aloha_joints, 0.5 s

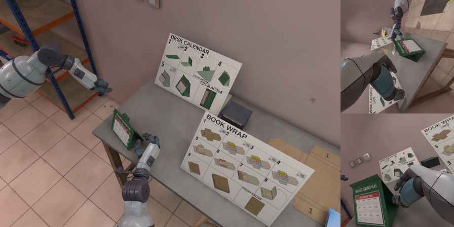R joints 63 17 -46 106 12 -34 80, 764 193 59, 24 87 -43, 93 -8 35, 17, tips 22 40 154, 30 77 154, 5 77 154. L joints 62 65 -6 102 91 -73 -80, 747 485 192, 65 14 -75, -14 99 6, 41, tips 21 -16 153, 21 -101 155, 9 -54 93. Torso joints 388. Base. Camera 513 -287 958, 39 46 -79, 79 -61 3
[1.083, 1.129, -0.112, 1.778, 1.584, -1.268, -1.395, 0.34, 0.021, -0.016, 0.153, 0.021, -0.101, 0.155, 0.009, -0.054, 0.093, 1.092, 0.295, -0.810, 1.842, 0.206, -0.586, 1.397, 0.14, 0.022, 0.040, 0.154, 0.030, 0.077, 0.154, 0.005, 0.077, 0.154, 0.388, 0.000, 0.000, 0.000]

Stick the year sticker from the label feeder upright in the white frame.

[1.087, 1.129, -0.113, 1.777, 1.583, -1.270, -1.394, 0.35, 0.021, -0.016, 0.153, 0.021, -0.101, 0.155, 0.009, -0.054, 0.092, 1.089, 0.414, -0.778, 1.983, 0.279, -0.639, 1.415, 0.14, 0.022, 0.040, 0.154, 0.030, 0.078, 0.154, 0.005, 0.077, 0.154, 0.388, 0.000, 0.000, 0.000]
